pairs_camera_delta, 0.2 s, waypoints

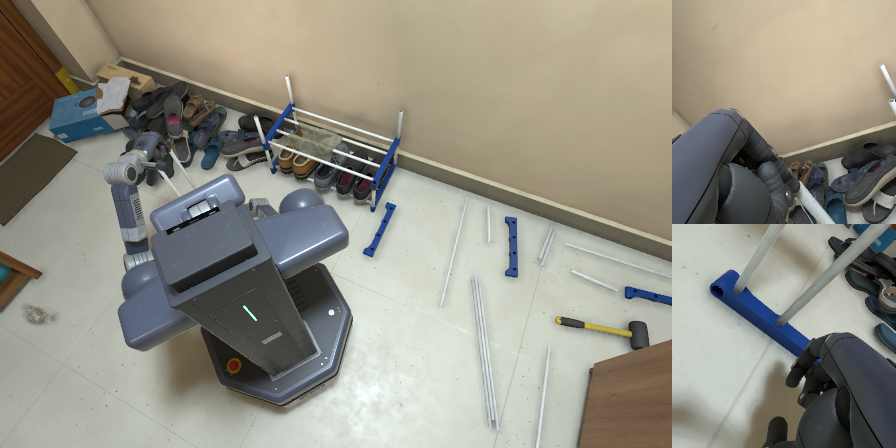R -420 0 1775, 1 47 88, -93 -33 18, 18, tips 17 24 107, 17 70 108, 6 43 74, -10 41 66, -21 39 59. L -575 -257 1334, 15 0 99, -1 100 0, 0, tips 21 -43 80, 18 -42 122, 6 -43 74, -10 -41 66, -22 -38 60. Base. Camera 1586, -5 -48 -88

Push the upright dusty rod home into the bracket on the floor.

R: position x=+0 y=+1 z=+1 thumb thumb_x=+0 thumb_y=+0 thumb_z=+0 index index_x=+0 index_y=+0 index_z=+0 middle middle_x=+0 middle_y=+0 middle_z=-1 ring ring_x=+0 ring_y=+0 ring_z=+0 little little_x=+0 little_y=+1 little_z=-1 | L: position x=+3 y=+9 z=+19 rotation rx=-2.2 ry=+0.2 rz=+0.1 thumb thumb_x=+1 thumb_y=-1 thumb_z=+0 index index_x=+4 index_y=+15 index_z=-9 middle middle_x=+0 middle_y=+0 middle_z=+1 ring ring_x=+0 ring_y=+0 ring_z=+0 little little_x=+1 little_y=+0 little_z=+1 | base forward=+0 left=+0 turn_left=+0.0
